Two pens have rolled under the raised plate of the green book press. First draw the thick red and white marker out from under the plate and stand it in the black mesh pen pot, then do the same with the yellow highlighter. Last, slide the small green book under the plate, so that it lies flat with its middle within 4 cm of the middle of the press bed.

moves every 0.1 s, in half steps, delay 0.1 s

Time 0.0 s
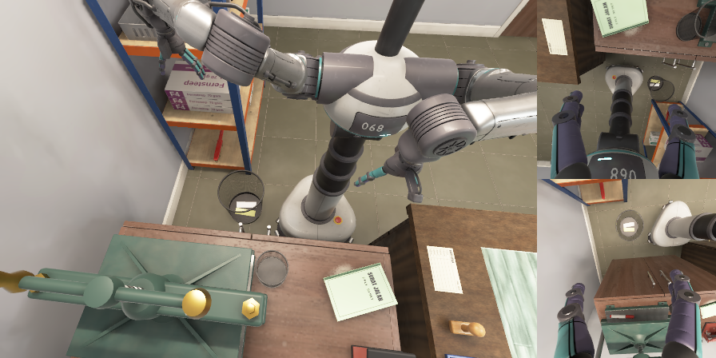C562 R449598375500600500599500489083t500450596i508549597m492549597e490557337 L557603301500600500401500511083t500550596i508451597m492451597e611560313

hold
R500506500 L500506500
R500520500e500518500 L500520500e500518500
R501534502e500536500 L500534500e500536500
R501540502e500544500 L501540502e500544500
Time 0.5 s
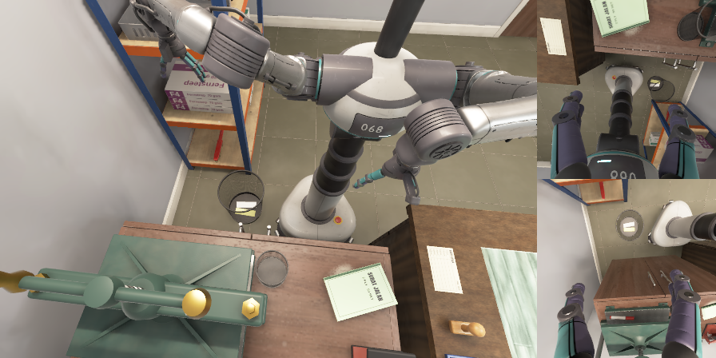C562 R449601375500600500599500489083t500450596i508549597m492549597e489558336 L557606301500600500401500510083t500550596i508451597m492451597e611561312

R500536500e501540502 L501536502e501540502
R500524500e501528502 L500524500e499528503
hold
hold
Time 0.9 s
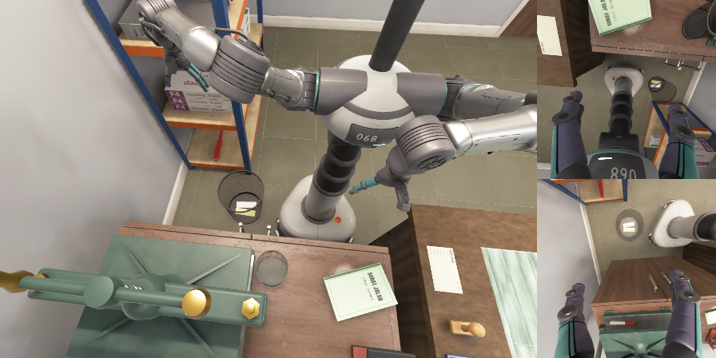C562 R449608375500600500599500489083t500450596i508549597m492549597e490567337 L557613301500600500401500511083t500550596i508451597m492451597e611570313

hold
hold
hold
R501510486494504501500t500503500i500497500m500497500 L503508494500508500500
R503520469487508505500t500506500i500494500m500494500 L503516485498516501500
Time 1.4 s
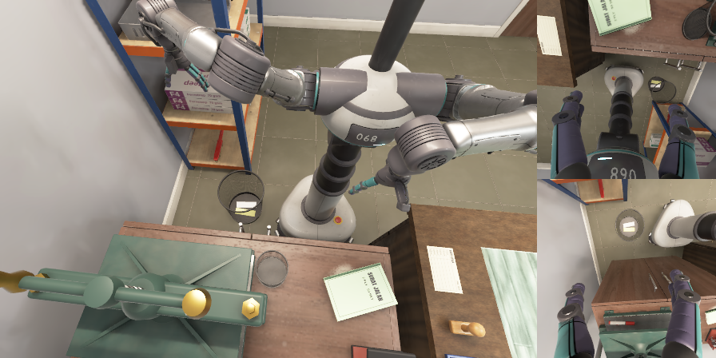C562 R449608375500600500599500489083t500450596i508549597m492549597e490567337 L557612301500600500401500511083t500550596i508451597m492451597e611570313

R506532449479512507500t500509500i500491500m500491500 L506526474497524502500
R507542434474516510500t500511500i500490500m500490500 L506534467497532502500
R505546428469518510500t500510500i500489500m500489500 L509538463497536502500
R506546425467518511500t500508500i500489500m500489500 L510538460497538502500
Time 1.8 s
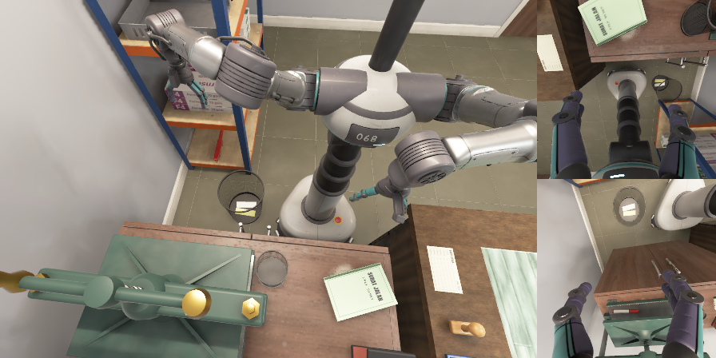C562 R450614365494599486598503480070t500459596i508540597m492540597e493568333 L558618296499600498404499527083t500550596i508451597m492451597e612574310

R506546425467518511500t500506500i500489500m500489500 L508540461497538502500
R507548427469518510500t500505500i500496500m500496500 L508540461497536502500
R507548427469518510500t500505500i500496500m500496500 L510540460497536502500
R507548427469518510500t500501500i500499500m500499500 L510542457497536502500
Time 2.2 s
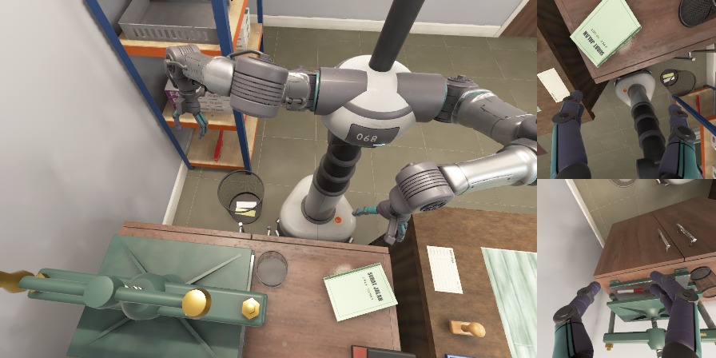C562 R451624349483592465594505467050t500468597i508529597m492529597e498569328 L560626287497600497415499552083t500550596i508451597m492451597e614580306

R507548427470518512500t500505500i500491499m500491499 L510542457497538502500
R507548427470518512500t500498500i500499500m500499500 L510542457497538504500
R509546426467518511500t500501500 L512544456497538504500
R510546428467520511500t500502499 L511544455497536502500
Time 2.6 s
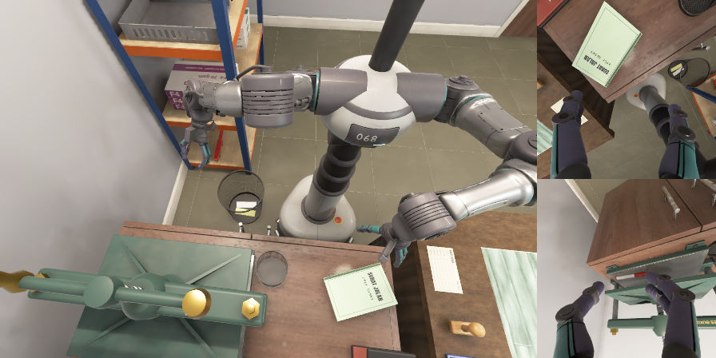C562 R452634332470581449588503454041t500471597i508524597m492524597e502572324 L562635278494600496432499574083t500550596i508451597m492451597e615587303

R510546428468520513500i500501500m500501500 L511544455497536502500
R510546428470518512500 L512544456497538502500
R510544428470518512500t500501500 L514544455497538502500
R510544428468518513500 L512542456497536502500
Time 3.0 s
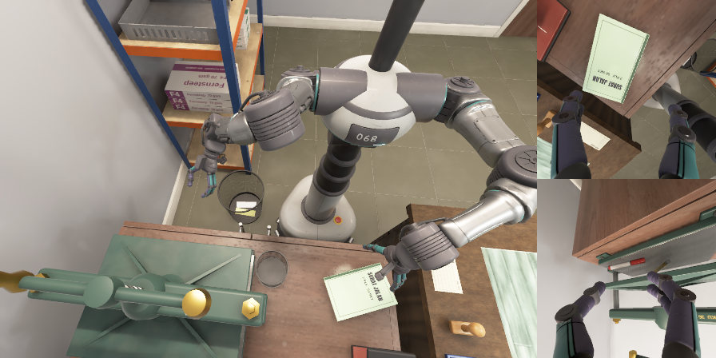C562 R454644317456564437581498442042t500473596i508526597m492526597e505578319 L564645269491599496454500589083t500550596i508451597m492451597e615595301

R510544428467520511500 L510534465497528502500
R509542431469518510500 L507524475498520501500
R510536444475516509500 L502512487498512501500
R507526459483512507500
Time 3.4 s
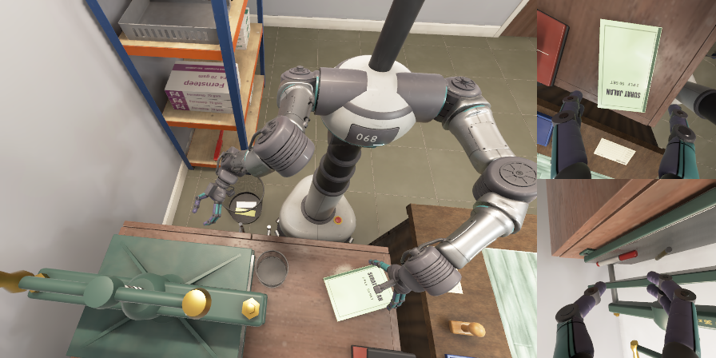C562 R456653301443545432573491433042t500473596i508526597m492526597e509590313 L567652261489599496474501597083t500550596i508451597m492451597e612602300

R503512480490506503500 L500498500500500500500
hold
hold
hold
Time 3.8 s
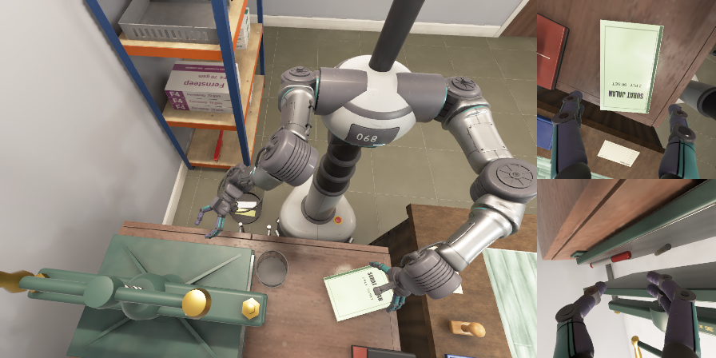C562 R457657296438538431570487430042t500473596i508526597m492526597e511594311 L567653260489599496476501597083t500550596i508451597m492451597e612602300

hold
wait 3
R490506490
R477516476
R464526461
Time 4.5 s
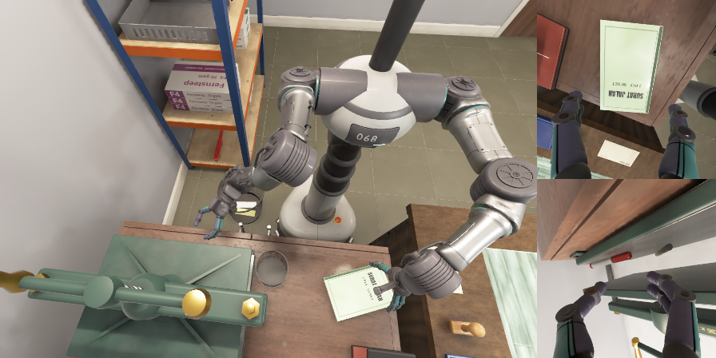C562 R456658294438538431570487430042t500473596i508526597m492526597e511595311 L567653260489599496476501597083t500550596i508451597m492451597e612602300

R455532452
R454532450
R456526454
R460520458
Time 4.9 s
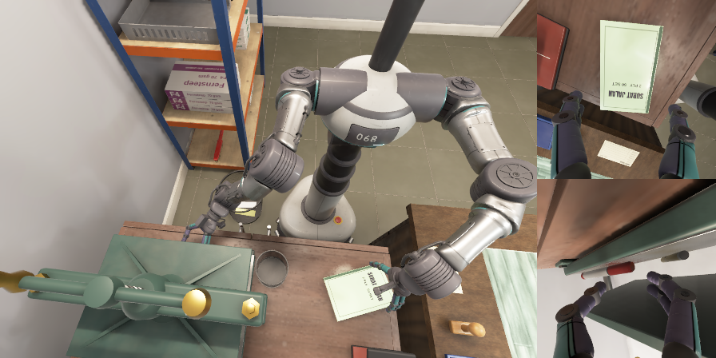C562 R448664286438538431570487430042t500473596i508526597m492526597e505601311 L567653260489599496476501597083t500550596i508451597m492451597e612602300

R462516464
R467508482
R472502500
R479500512501502502500
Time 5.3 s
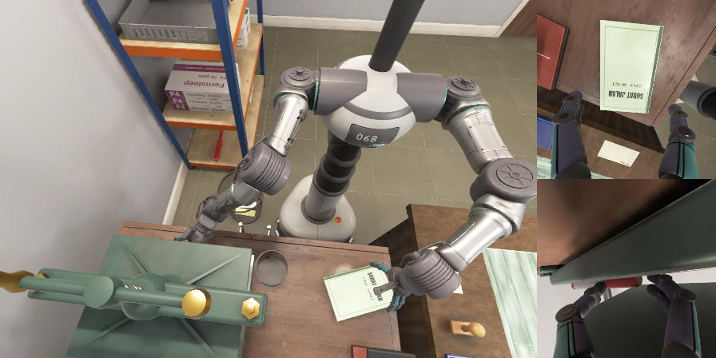C562 R439667279438538431570487430042t500473596i508526597m492526597e500607312 L567653260489599496476501597083t500550596i508451597m492451597e612602300

R482500517502504503500
R486498520505508504500
R488496523507510505500
R488496523508512507500
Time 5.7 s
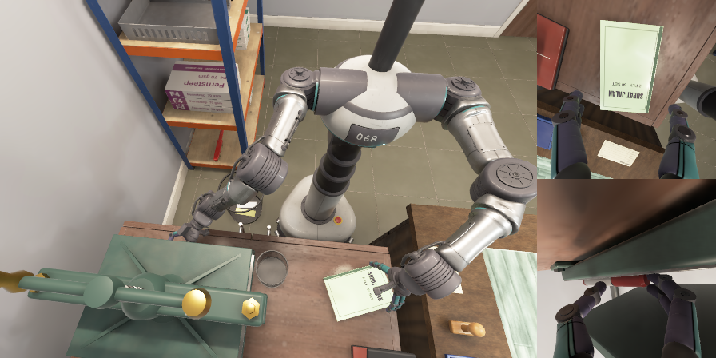C562 R435667282434538435567491427042t500473596i508526597m492526597e498608313 L567653260489599496476501597083t500550596i508451597m492451597e612602300

R488498520507512508500
R488498520507512508500
R487496519508512507500
R492498511
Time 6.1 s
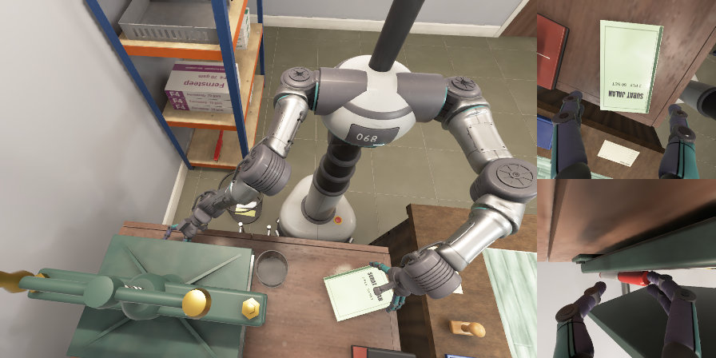C562 R432667287427538443561498421042t500473596i508526597m492526597e500608312 L567653260489599496476501597083t500550596i508451597m492451597e612602300

hold
R504498500
R509498500
hold
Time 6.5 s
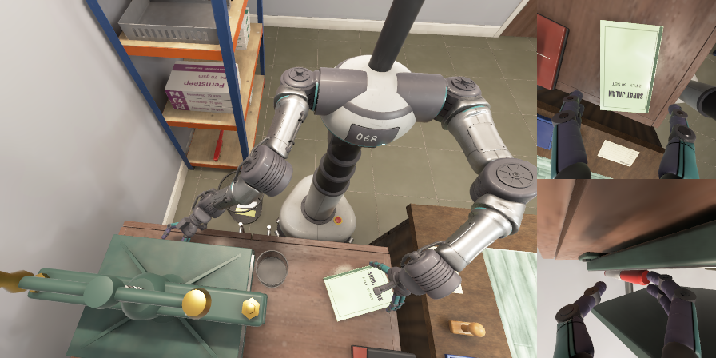C562 R432666288425538445559500420042t500473596i508526597m492526597e500608312 L567653260489599496476501597083t500550596i508451597m492451597e612602300

hold
hold
R503500496493508495500t500503500i500496500m500496500
R506500490485516490500t500502500i500498500m500498500
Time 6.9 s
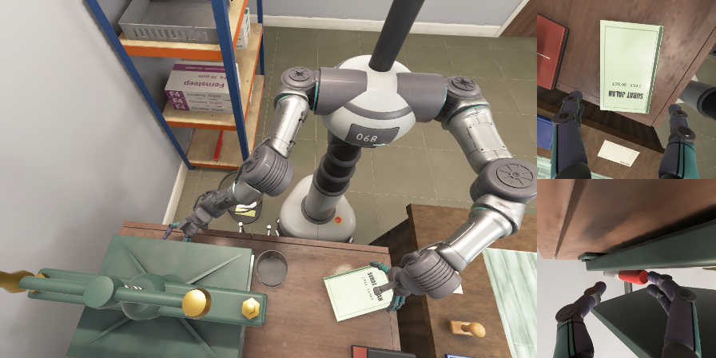C562 R433666288425538445559499419041t500473596i508526597m492526597e501608312 L567653260489599496476501597083t500550596i508451597m492451597e612602300

R507502487483518486500t500508499i500494499m500494499
R504502486483518486500t500502500i500498500m500498500
R499502487484516488500t500504499i500496499m500496499
R495504487488512491500t500509499i500492499m500492499
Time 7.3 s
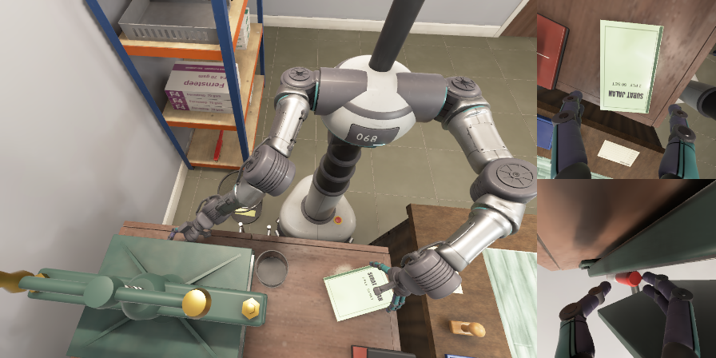C562 R433667285422538451547484413032t500478596i508522597m492522597e502607312 L567653260489599496476501597083t500550596i508451597m492451597e612602300

R490504490493508495500t500503500i500497500m500497500
R487504493t500504501i500496501m500496501
R490502499500500500500t500503501i500496501m500496501
hold
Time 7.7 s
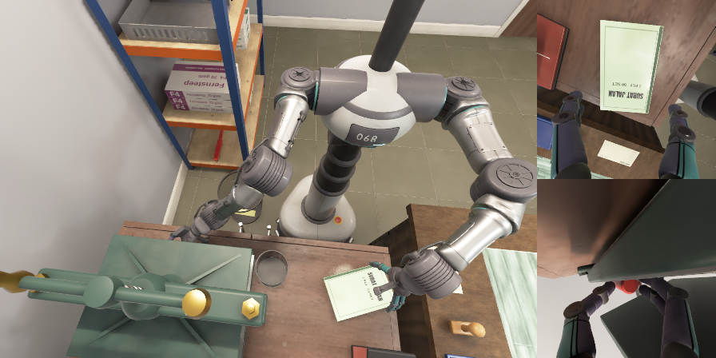C562 R431668283421539453542478412023t500483596i508517597m492517597e500609312 L567653260489599496476501597083t500550596i508451597m492451597e612602300

Rt500505500i500494500m500494500
Rt500505500i500494500m500494500
Rt500501500i500496500m500494500
Ri500499499m500494499
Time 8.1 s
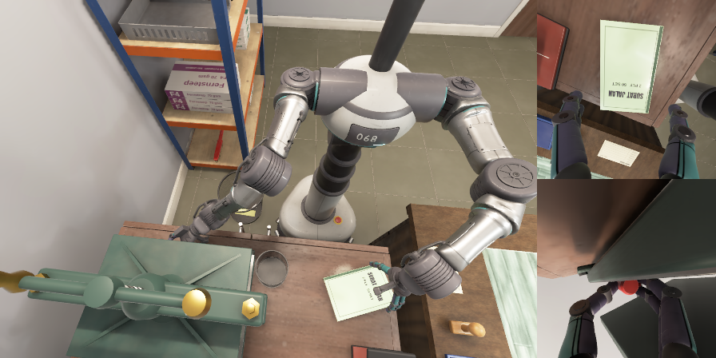C562 R431668283421539452542479412015t500487597i508513598m492512597e500609312 L567653260489599496476501597083t500550596i508451597m492451597e612602300

Rt500504499i500496499m500497499
Rt500511496i500492497m500494497
Rt500517492i500488495m500490495
Rt500519491i500485494m500487494
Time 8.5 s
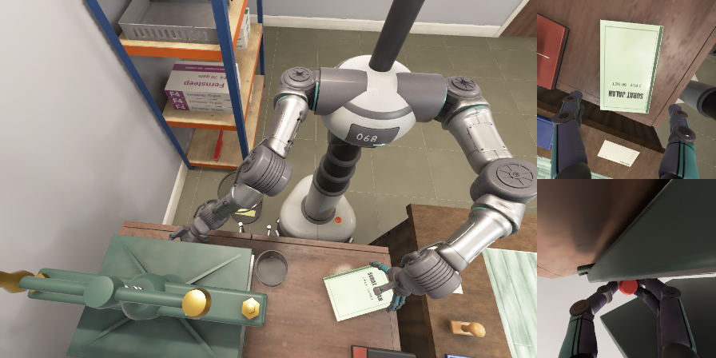C562 R431668283421539452543479412013t500487596i508512597m492510597e500609312 L567653260489599496476501597083t500550596i508451597m492451597e612602300

R501498502m500486494
R504492516t500514494i500487496m500488495
R511484533499500498500i500488495
R530476550502502495500t500512495i500489496m500491496
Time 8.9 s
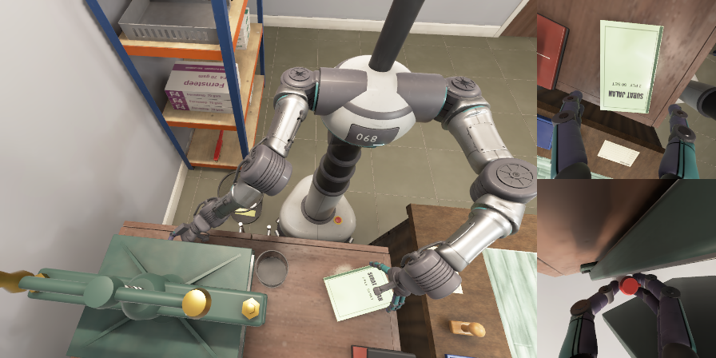C562 R431667284421539452543479412011t500488596i508512597m492510597e500608312 L567653260489599496476501597083t500550596i508451597m492451597e612602300

R549470559505502488500
R563456554510506481500i500490496
R568442544512508473500
R571434531515510469500t500514494i500489496m500490496
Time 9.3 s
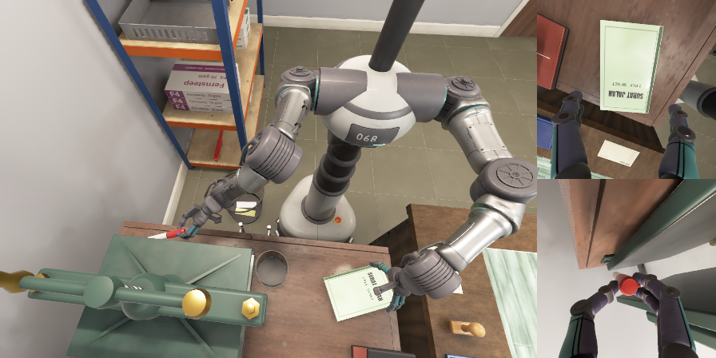C562 R443659296424549457537479410011t500488596i508511597m492509597e504594313 L567653260489599496476501597083t500550596i508451597m492451597e612602300

R571434524516510468500t500516492i500487495m500489495
R570434518516508468500t500514494i500489496m500490496
R569434512514508467500t500516492i500488495m500489495
R567434506514506467500i500487495m500488495
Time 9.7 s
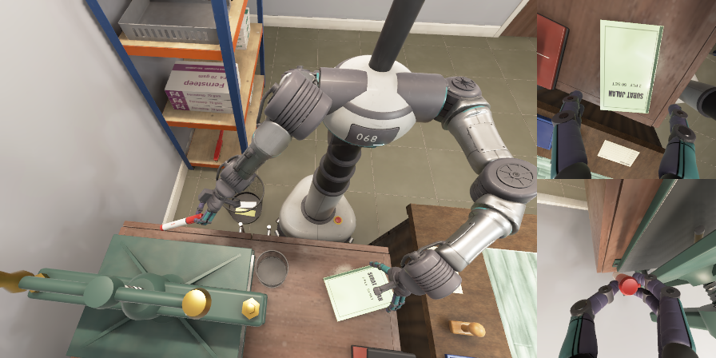C562 R458646301436570468527481405011t500488596i508511597m492509597e513571321 L567653260489599496476501597083t500550596i508451597m492451597e612602300

R569434500513506465500
R569436496513506465500
R568436494513504465500
R568438490513504465500
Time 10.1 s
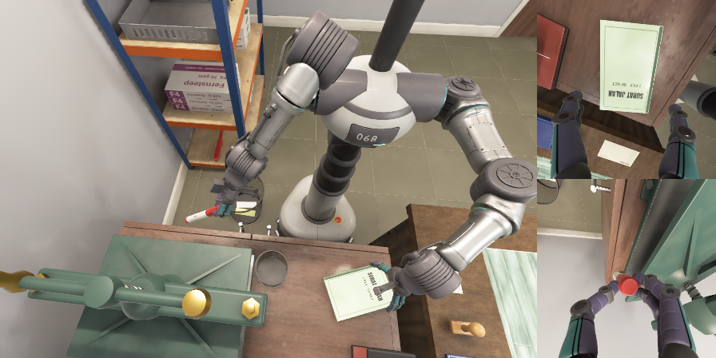C562 R473632301455586477518484403011t500488596i508511597m492509597e522558335 L567653260489599496476501597083t500550596i508451597m492451597e612602300

R567440485512504464500
R566446479512502464500
R563454474509502463500
R560462468509502463500
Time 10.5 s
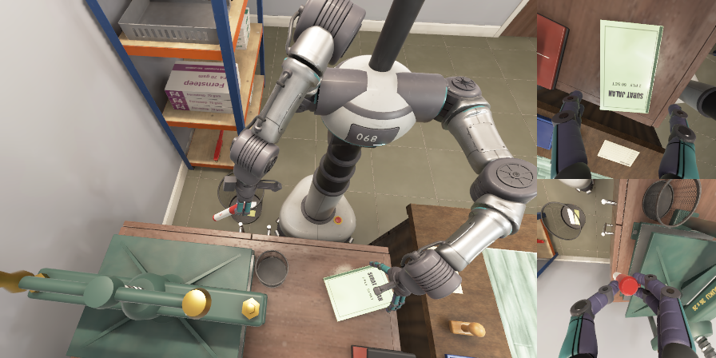C562 R487620297479597486513488402011t500488596i508511597m492509597e525553344 L567653260489599496476501597083t500550596i508451597m492451597e612602300

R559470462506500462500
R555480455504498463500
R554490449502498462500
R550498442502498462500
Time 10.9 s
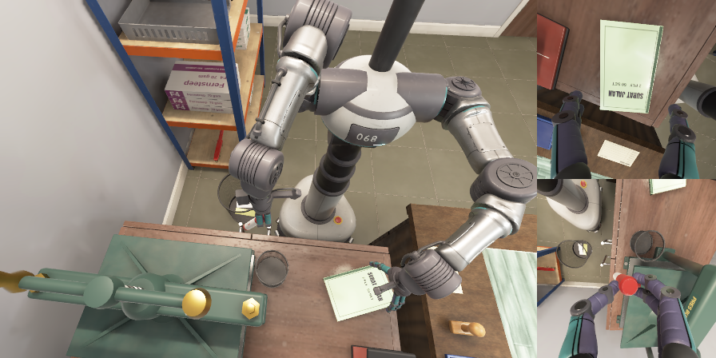C562 R498615290502599489510489401011t500488596i508511597m492509597e520554342 L567653260489599496476501597083t500550596i508451597m492451597e612602300

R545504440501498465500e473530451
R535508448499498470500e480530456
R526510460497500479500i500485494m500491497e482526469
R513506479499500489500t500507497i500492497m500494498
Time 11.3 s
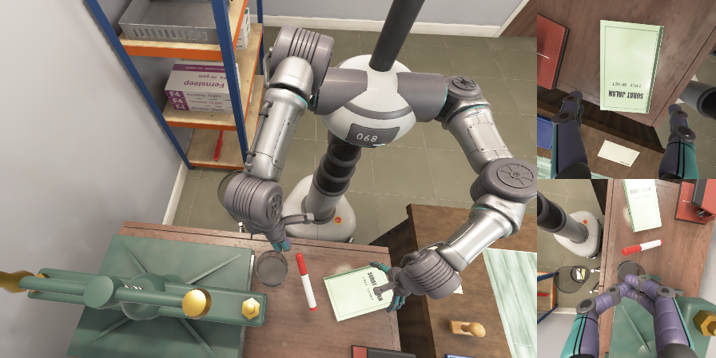C562 R509616277529595490509487401000t500499591i508503594m492502594e514560333 L567653260489599496476501597083t500550596i508451597m492451597e612602300

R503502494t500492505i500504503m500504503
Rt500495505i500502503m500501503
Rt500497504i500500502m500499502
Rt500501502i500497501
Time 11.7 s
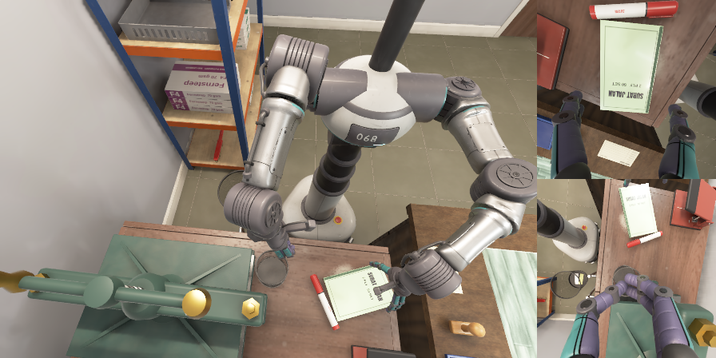C562 R510616275532594490508487401000t500495595i508504596m492504597e513562331 L567653260489599496476501597083t500550596i508451597m492451597e612602300

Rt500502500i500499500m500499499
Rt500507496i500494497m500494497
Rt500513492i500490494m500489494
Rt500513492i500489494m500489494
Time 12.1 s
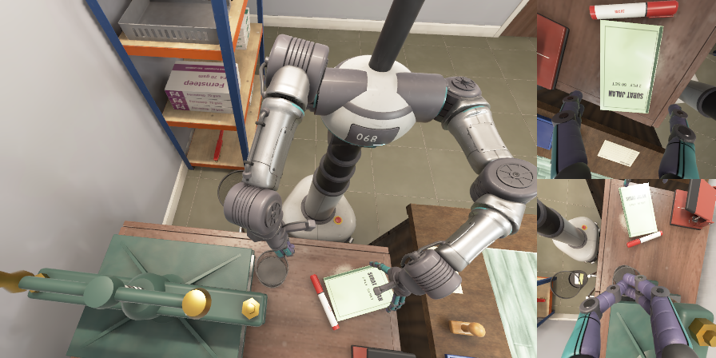C562 R510616275532594490508487401000t500497595i508502596m492501596e513562331 L567653260489599496476501597083t500550596i508451597m492451597e612602300

Rt500504499i500497499m500496499
R503504501499502498500t500499500i500500501m500499500
R510514501498510497500t500494501i500506501m500506501
R517526502499520494500t500487501i500514501m500514501
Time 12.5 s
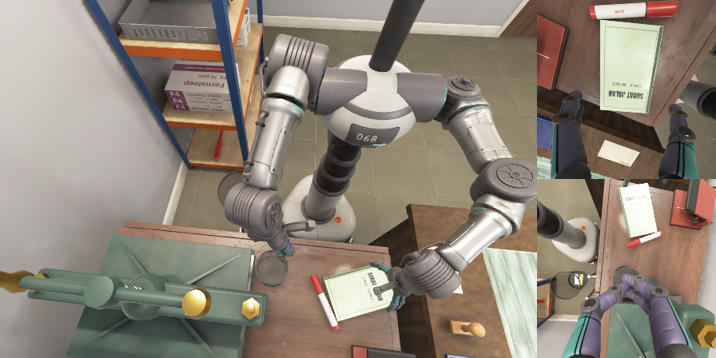C562 R510617275532594489507486401000t500497595i508501596m492500596e513562331 L567653260489599496476501597083t500550596i508451597m492451597e612602300

R524540502498528492500t500485501i500517500m500517500
R529550502496534489500t500487501
R531554503498538488500i500508500
R531554503498538488500t500497500m500504500
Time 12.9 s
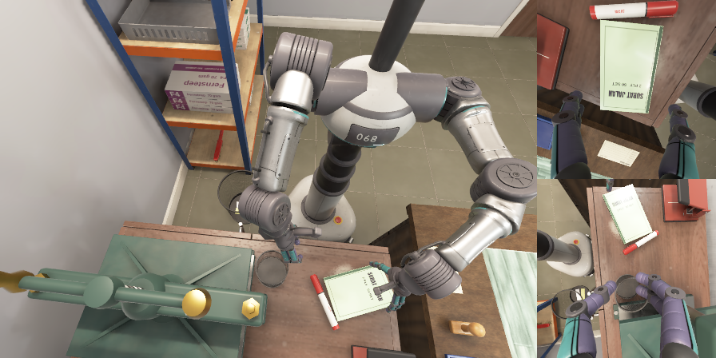C562 R516626275535591480484485402022t500483596i508516596m492515596e514561331 L567653260489599496476501597083t500550596i508451597m492451597e612602300

R532554500496538489500
R532554500495538487500
R531554501495536487500
R528552500495536487500
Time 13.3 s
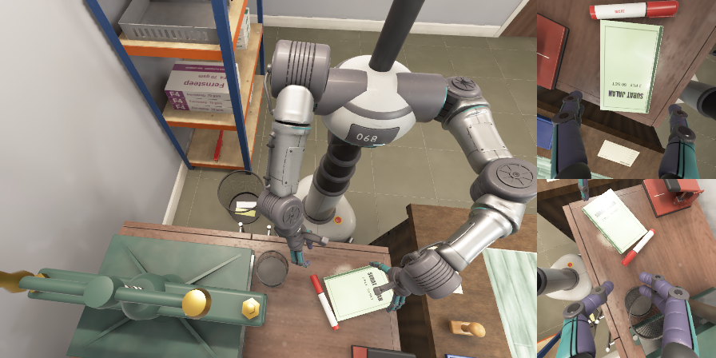C562 R523638275536587467457485411026t500481596i508518597m492518596e514562330 L567653260489599496476501597083t500550596i508451597m492451597e612602300

R524550498497536486500
R521548497497538486500
R517548497497536486500
R512546498498536488500
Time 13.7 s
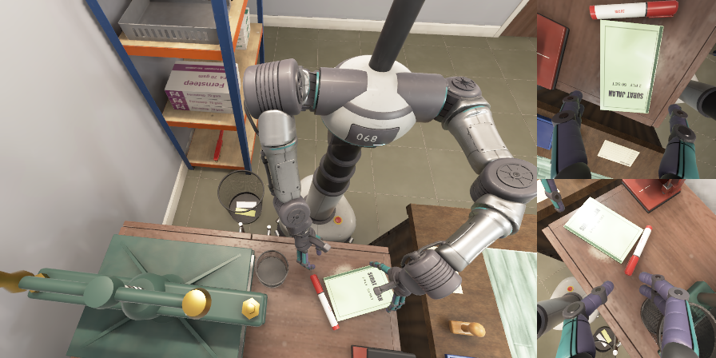C562 R528649275535583456433489427026t500481596i508518597m492518596e504568327 L567653260489599496476501597083t500550596i508451597m492451597e612602300

R504544495496536489500
R501540493495538487500
R500540491494538485500
R501538493495536487500
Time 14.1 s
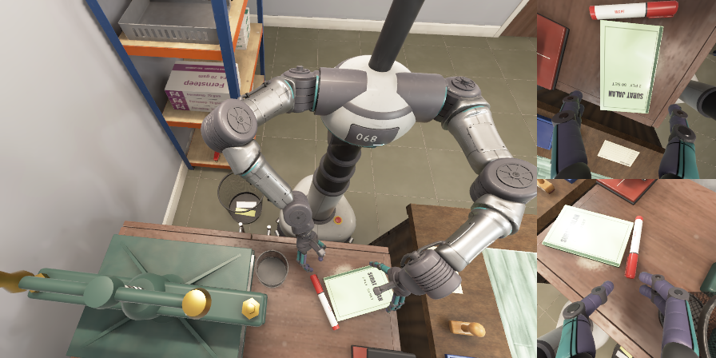C562 R529658274529578445415495447026t500481596i508518597m492518596e483589325 L567653260489599496476501597083t500550596i508451597m492451597e612602300

R500530496496528489500
R501520497498518492500
hold
hold
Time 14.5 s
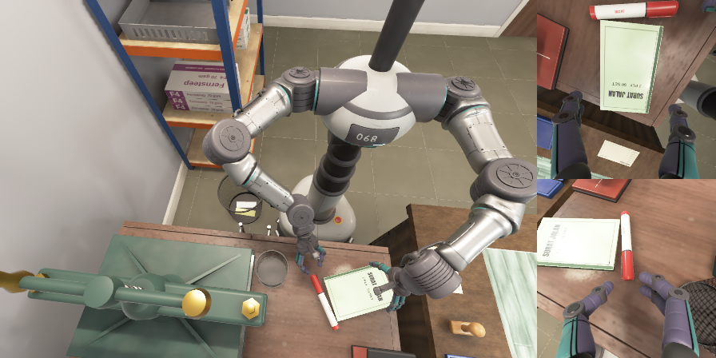C562 R529664273524575439407500463026t500481596i508518597m492518596e480601325 L567653260489599496476501597083t500550596i508451597m492451597e612602300

hold
R502508495500500500500
R505518488
R510528481
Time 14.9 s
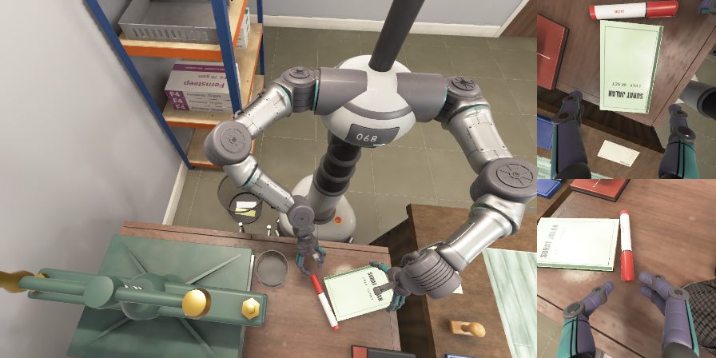C562 R529665272524575438407500464026t500481596i508518597m492518596e480602324 L567653260489599496476501597083t500550596i508451597m492451597e612602300

R510532476
R510530476
R509526479500502500500t500502500i500498500m500499500
R508522482t500505500i500495500m500496500
